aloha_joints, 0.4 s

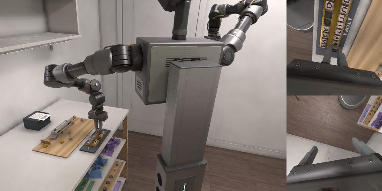R joints -18 135 23 113 -70 38 136, 419 -447 491, 0 0 -100, 0 100 0, 110. L joints 58 57 -100 116 -63 -31 113, 334 354 43, 0 0 -100, 51 86 0, 17. Torso joints 867. Base. Camera -763 423 742, 87 -29 -39, -29 -95 4
[1.021, 0.988, -1.750, 2.028, -1.093, -0.544, 1.964, 0.16, -0.309, 2.351, 0.405, 1.970, -1.220, 0.659, 2.377, 1.00, 0.867, 0.000, 0.000, 0.000]

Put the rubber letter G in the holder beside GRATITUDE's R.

[1.007, 0.980, -1.751, 2.006, -1.075, -0.548, 1.946, 0.12, -0.310, 2.351, 0.405, 1.969, -1.219, 0.659, 2.377, 1.00, 0.867, 0.000, 0.000, 0.000]
